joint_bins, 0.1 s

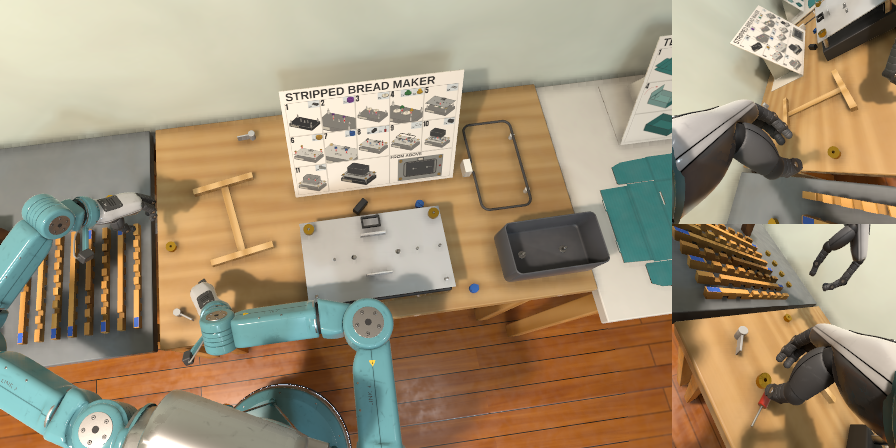R joints 99 -12 -93 101 52 -75 71, 366 201 61, 0 -1 -100, 68 73 -1, 38, tips 15 20 124, 23 73 126, 6 74 125. L joints 96 85 -74 104 102 -64 -17, 500 404 143, 0 0 -100, -83 56 0, 34, tips 16 -22 125, 24 -71 126, 6 -71 125. Torso joints 211. Base. Camera 268 -124 1195, 31 8 -95, 26 -97 0

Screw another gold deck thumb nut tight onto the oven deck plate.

125 128 128 127 125 128 127 103 128 128 128 128 128 128 128 128 128 128 128 128 128 128 128 128 89 128 128 128 128 128 128 128 128 128 128 128 128 128
